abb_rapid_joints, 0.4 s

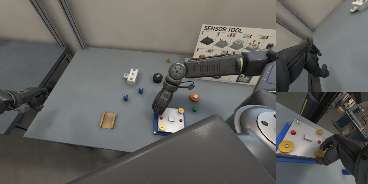R joints 82 75 -112 124 110 -60 -89, 290 -231 60, 1 0 -100, -56 83 -1, 32, tips 13 18 104, 18 62 105, 3 62 105, -11 63 102, -23 65 92. L joints 106 70 -124 118 63 -38 38, 491 256 132, 0 0 -100, -92 40 0, 20, tips 14 -17 90, 14 -62 92, 5 -36 62, -8 -34 55, -18 -32 50. Torso joints 746. Base. Head -23 57. Camera 117 -27 583, 50 -21 -84, -39 -92 0
T_ROB_R: MoveAbsJ [81.6,75.1,-111.6,124.3,110.4,-60.1,-89.3], vmax, fine, tool0;
T_ROB_R: g_MoveTo 31.5;
T_ROB_R: Set_thumb [12.8,17.9,104.3];
T_ROB_R: Set_index [17.6,61.6,105.2];
T_ROB_R: Set_middle [3.4,62.5,105.1];
T_ROB_R: Set_ring [-10.5,63.4,102.3];
T_ROB_R: Set_little [-23.4,65.2,91.8];
T_ROB_L: MoveAbsJ [106.5,69.7,-124.3,118.3,62.7,-38.4,38.1], vmax, fine, tool0;
T_ROB_L: g_MoveTo 19.6;
T_ROB_L: Set_thumb [13.7,-16.9,90.1];
T_ROB_L: Set_index [13.9,-62.0,91.6];
T_ROB_L: Set_middle [5.3,-36.3,62.0];
T_ROB_L: Set_ring [-8.5,-34.0,55.2];
T_ROB_L: Set_little [-18.0,-32.4,49.6];
Set_torso [746.2];
Set_base [0.0,0.0,0.0];
Set_head [-22.8,57.2];

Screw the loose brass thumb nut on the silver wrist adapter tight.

T_ROB_R: MoveAbsJ [81.7,75.1,-111.5,124.5,110.5,-60.3,-89.0], vmax, fine, tool0;
T_ROB_R: g_MoveTo 22.4;
T_ROB_R: Set_thumb [12.9,22.3,104.4];
T_ROB_R: Set_index [17.6,55.8,105.5];
T_ROB_R: Set_middle [3.4,57.7,105.3];
T_ROB_R: Set_ring [-10.5,58.4,102.3];
T_ROB_R: Set_little [-23.4,60.2,91.8];
T_ROB_L: g_MoveTo 20.3;
T_ROB_L: Set_thumb [13.6,-16.1,90.6];
T_ROB_L: Set_index [14.6,-61.8,91.3];
T_ROB_L: Set_middle [5.3,-36.3,62.2];
T_ROB_L: Set_ring [-8.6,-34.0,55.0];
T_ROB_L: Set_little [-17.5,-32.4,49.0];
Set_base [0.1,0.0,0.0];
